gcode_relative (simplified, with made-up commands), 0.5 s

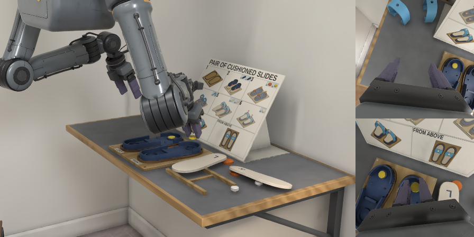R 402 -22 875, 49 27 -83, 50 -87 1, 25. L 338 301 952, 43 8 -90, 17 -99 0, 76. Base. Camera -494 -1353 1361, 51 82 -26, 85 -53 1

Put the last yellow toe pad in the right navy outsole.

T1 G91 G1 X-2.1 Y8.5 Z-11.1 A0.0 B0.0 C0.0 S20.8
